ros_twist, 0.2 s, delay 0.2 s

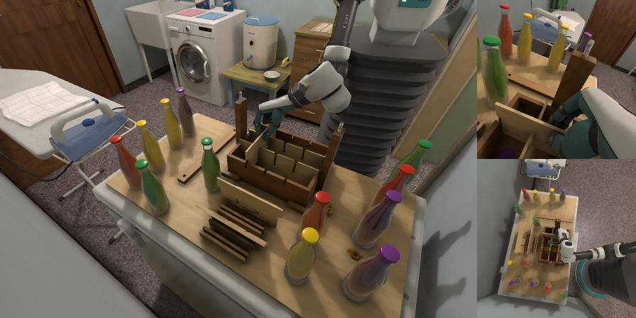R 492 -373 981, 32 -15 -94, -30 -95 5, 0, tips 16 39 123, 24 53 125, 6 53 124, -10 43 56, -22 42 51. Base. Camera 1038 -277 1425, -68 -22 -70, -28 96 -3

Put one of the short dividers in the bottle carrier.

twist: {linear: {x: 0.002, y: -0.001, z: -0.001}, angular: {x: 0.00, y: 0.00, z: 0.00}}
gripper: {position: 0.000}
thumb: {thumb_x: 0.000, thumb_y: 0.000, thumb_z: 0.000}
index: {index_x: 0.000, index_y: 0.000, index_z: 0.000}
middle: {middle_x: 0.000, middle_y: 0.000, middle_z: 0.000}
ring: {ring_x: 0.000, ring_y: 0.000, ring_z: 0.000}
little: {little_x: 0.000, little_y: 0.000, little_z: 0.000}
cmd_vel: {linear: {x: 0.000, y: 0.000}, angular: {z: 0.00}}
